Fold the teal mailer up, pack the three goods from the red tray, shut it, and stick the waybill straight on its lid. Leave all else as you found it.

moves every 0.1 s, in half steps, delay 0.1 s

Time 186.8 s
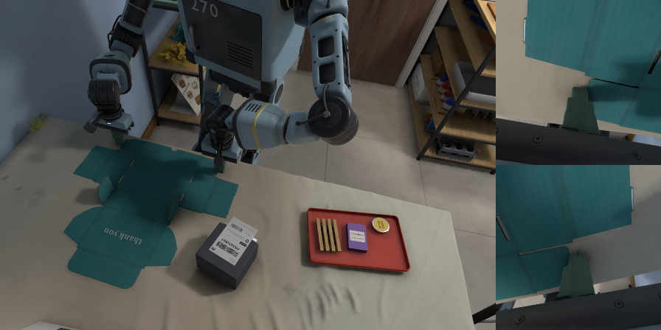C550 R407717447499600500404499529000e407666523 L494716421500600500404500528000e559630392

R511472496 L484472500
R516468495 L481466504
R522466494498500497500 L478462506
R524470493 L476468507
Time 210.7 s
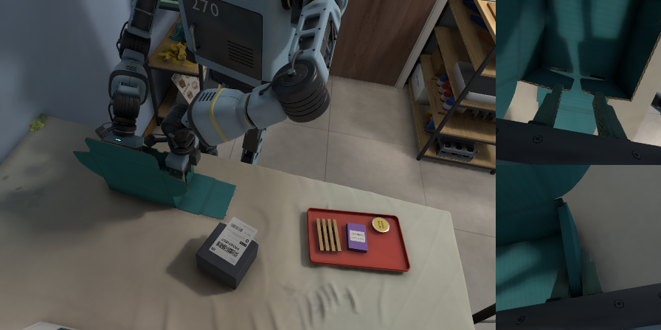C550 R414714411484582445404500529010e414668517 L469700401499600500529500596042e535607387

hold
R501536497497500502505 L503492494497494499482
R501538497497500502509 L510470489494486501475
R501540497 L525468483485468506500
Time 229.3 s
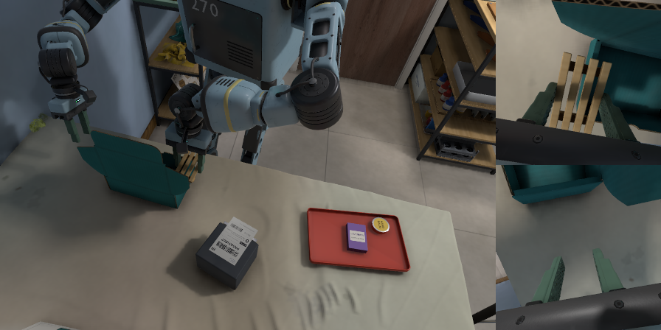C550 R392686424507596473473475407040e379640515 L473689401496599487404500528057e544609386

L396496524e404508530
L397498526e405510535
L400496524e409508542
L403504524e414512548
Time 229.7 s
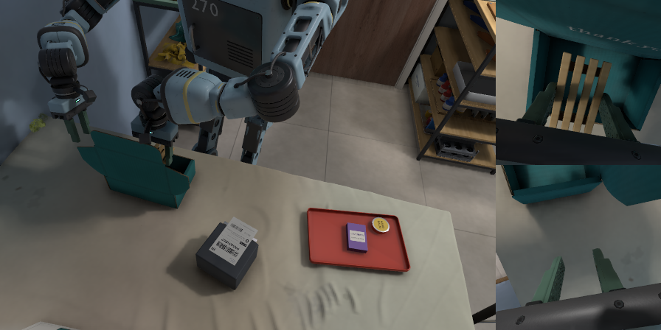C550 R392686424507596473473475407040e379640515 L447688407497599487404500528057e523611392

L422524518e431520548
L448552514e449532544
L474580506e471546538
L491594501e483552535
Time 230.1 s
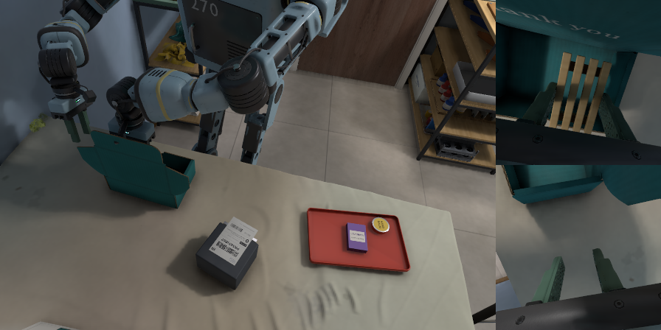C550 R391686425507596473473475407040e379640515 L433694411497599487404501528057e507616402

L502588499
L503564498
L502544499
L502528499500500500511
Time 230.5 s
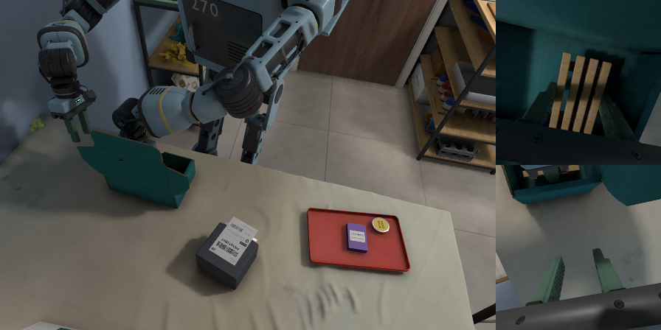C550 R392686424507596473473475407040e379640515 L432712411496599487404500529057e504626409

L500514500
hold
hold
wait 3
L500454500
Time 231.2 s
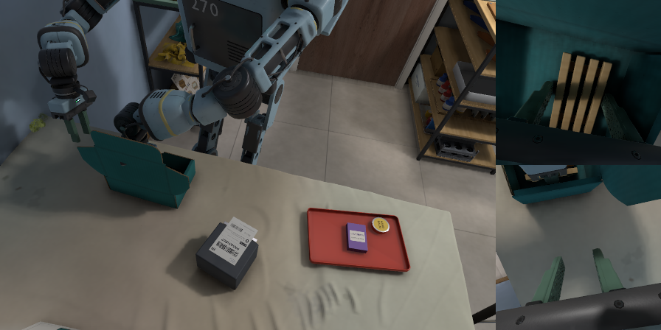C550 R392686424507596473473475407040e379640515 L432715411496599487404500529068e504628411

L502408499e511446459
L503388498e513434455
L512400497e519442461
L534422491
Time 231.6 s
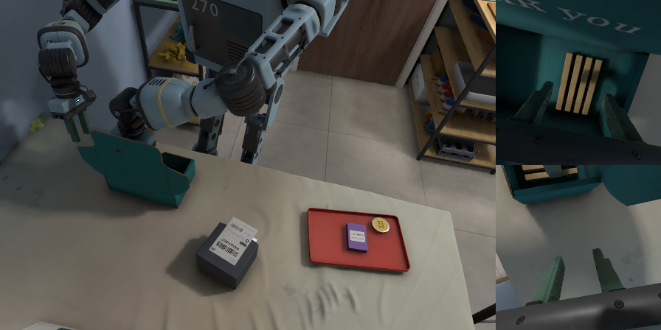C550 R392686424507596472473475407040e379640515 L433699411496599487404500529068e506619404

L561448485
L586478480
L601492475
L609500473e598486457
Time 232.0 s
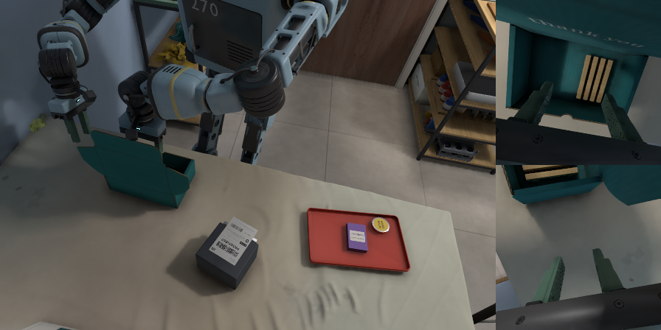C550 R392686425507596473473475407040e379640515 L444687408496599487404500529068e518612394

L609502473e597484464
L609502473e602486473
L610502475e605488481
L609500473e606486487
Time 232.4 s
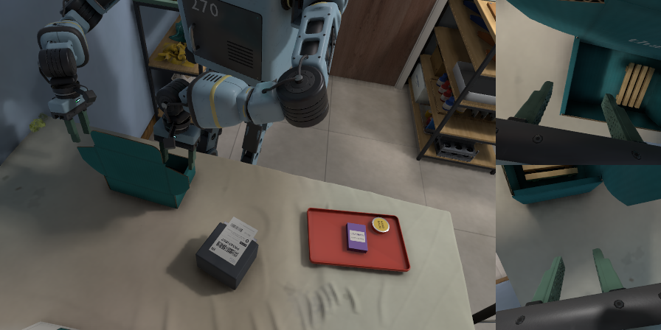C550 R392686425507596473473475407040e379640515 L468688402496599487404500529068e540609386

L609504473e605488494
L607506472499496498500e606488503
L607506470e608486511
L607506470500496500500e608486518
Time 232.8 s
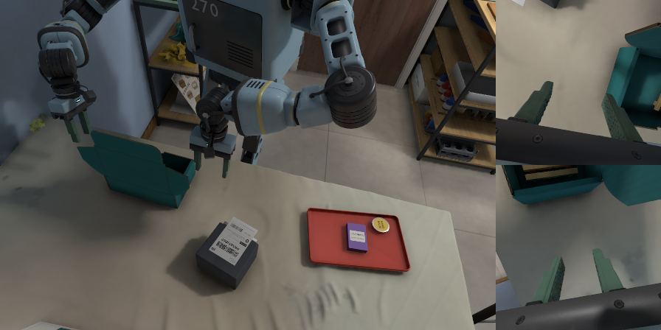C550 R392686424507596473473475407040e379640515 L491688396496599487404500528068e563606385

L609508469502494499500e608486527
L607506470e604484534
L606506471500496500500e599482542
L608510471500496500500
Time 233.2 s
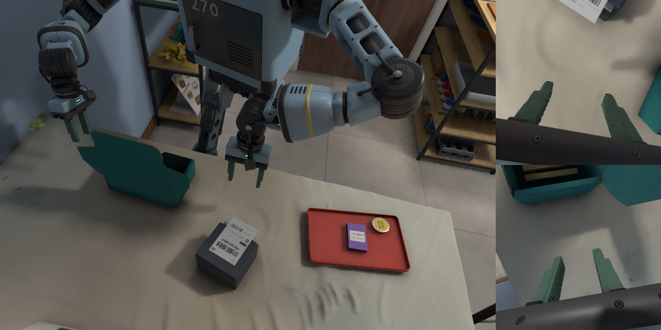C550 R392686424507596472473475407040e379640515 L512689391496599487403500525068e586603391

L607506470499494498500
L607508470
L606508468500496500500
L609506469500494500500
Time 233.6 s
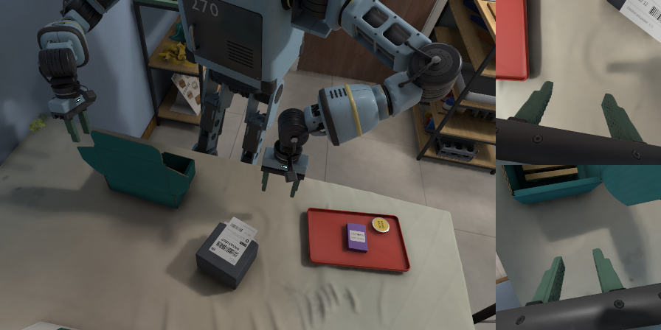C550 R392686424507596472473475407040e379640515 L538691384497599487402500521068e606600402

L607506470
L607506470500496500500
L605508469500494500500
L606508468
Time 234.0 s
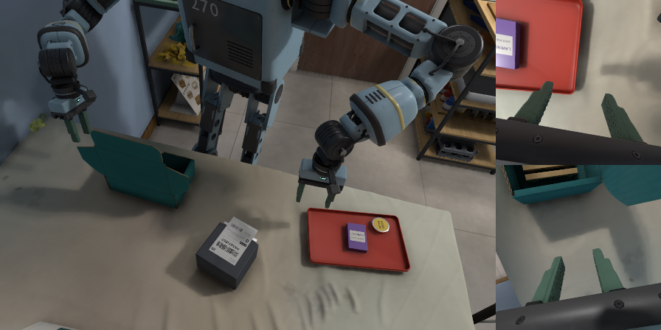C550 R392686424507596472473475407040e379640515 L562692377497599487402500518068e620597416

L609506469499496498500
L607506470499494498500
Re500500500 L601506471e519496533
L562504483500498500500
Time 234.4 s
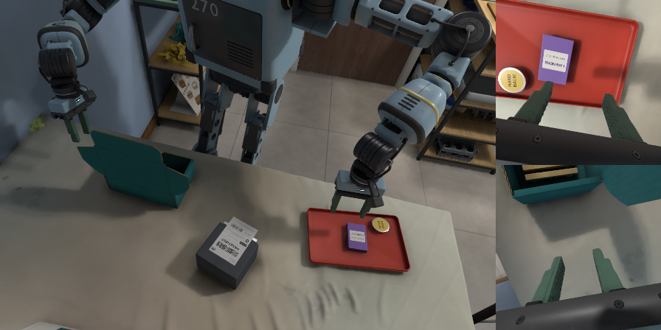C550 R392686424507596472473475407040e379640515 L585694371498599487401500514068e626594425

L519500493
hold
hold
L498544485500500500497
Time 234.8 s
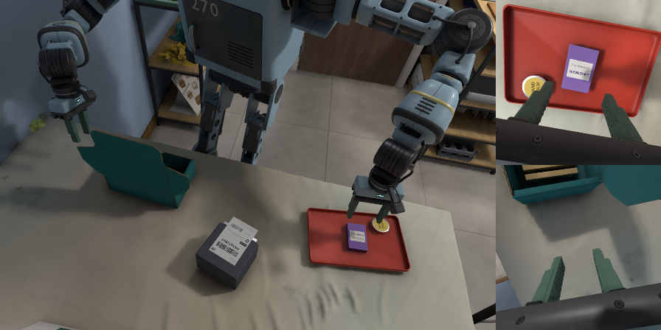C550 R392686424507596473473475407040e379640515 L593694368498599487401500514068e628594428

L497584471500500500497
L497584474
L498558485
L500534496
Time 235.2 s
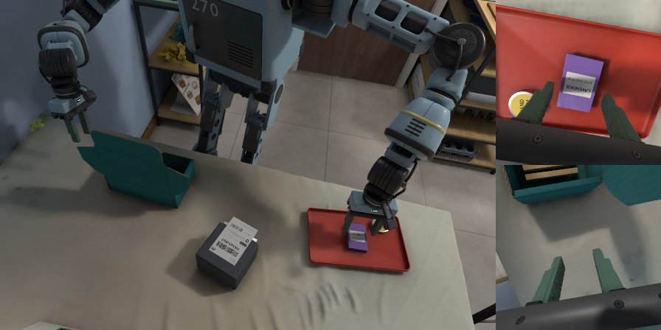C550 R392686424507596473473475407040e379640515 L592707364498599487401500514065e621598417

L500518500
hold
hold
L498500501
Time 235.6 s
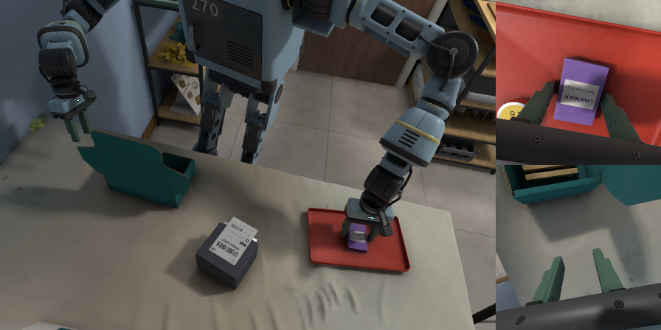C550 R392686425507596473473475407040e379640515 L592712364498599487401500514065e618600414

L498500501500500500460
L500500500500500500460
L500500500500500500460
L500500500500500500490
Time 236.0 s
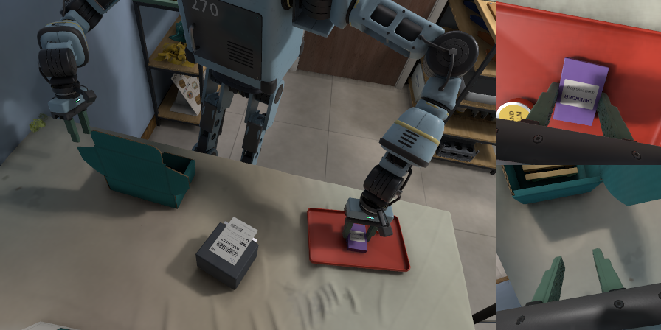C550 R392686425507596473473475407040e379640515 L592712364498599487401500514052e618600414

L500488500500500500490
L500466500500500500490
L494436501
L484412505
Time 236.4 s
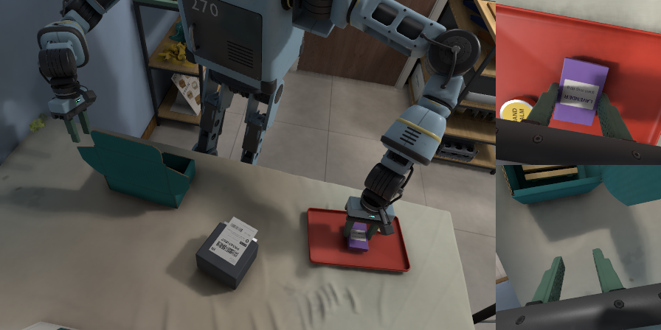C550 R392686424507596473473475407040e379640515 L592709364498599487401500514051e620598416

L482420506
L490460503
L497492499500500500500
hold
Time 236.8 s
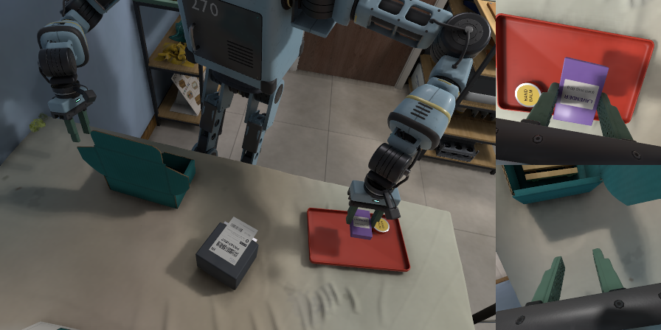C550 R392686425507596472473475407040e379640515 L589695365498599487401500513051e625595423

hold
L456498516500502500500
L411496531500504500500
L391494536500504500500
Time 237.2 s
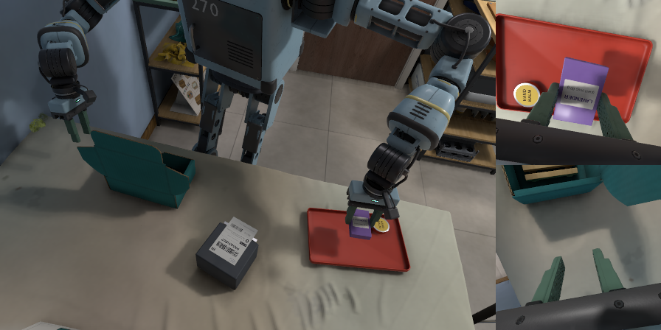C550 R392686424507596473473475407040e379640515 L586695366498599487401500514051e625595423

L393494535500504500500
L393496535501504502500
L394496537501506502500e455508447
L396494536
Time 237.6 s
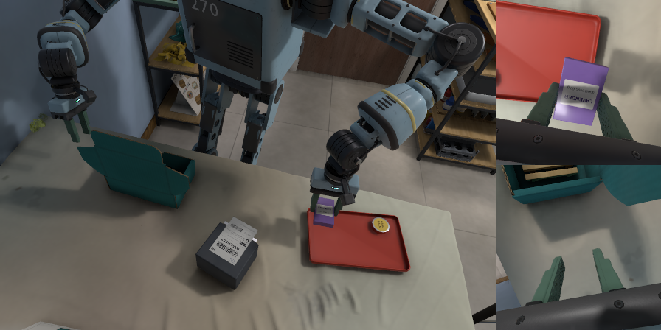C550 R392686424507596473473475407040e379640515 L563694373498599486401500517051e619597415

L396492533500504500500
L394496537502506499500
L393494535
L393494535501504502500
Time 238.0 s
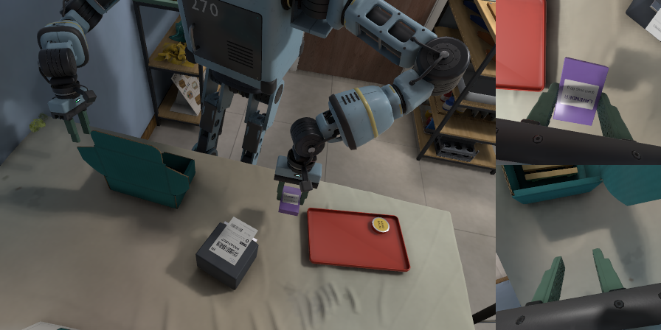C550 R392686424507596473473475407040e379640515 L541692380498599487402500521051e607599402

L396496536501506502500e414512448
L395494534500506500500e405510452
L396492533500504500500e402514460
L393494535500504500500e399516466
